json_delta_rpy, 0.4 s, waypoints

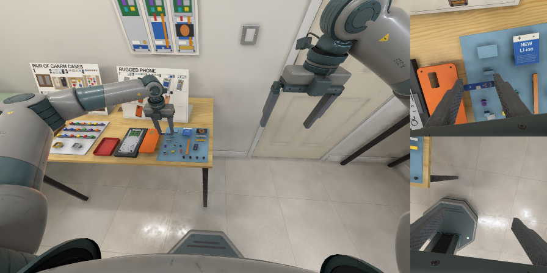R 467 -235 1088, 0 0 -100, 0 -100 0, 128. L 626 236 854, 0 0 -100, 0 -100 0, 57. Base. Camera 135 3 1384, 66 3 -75, 5 -100 0

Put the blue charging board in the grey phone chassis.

{"right": {"position": {"x": -0.3, "y": 1.0, "z": 0.4}, "rotation": {"roll": -0.1, "pitch": -0.1, "yaw": 0.0}}, "left": {"position": {"x": -67.6, "y": 133.8, "z": 17.6}, "rotation": {"roll": 0.0, "pitch": 0.2, "yaw": 0.0}, "grip": 0.43}, "base": {"forward": 0.0, "left": 0.1, "turn_left": 0.0}}
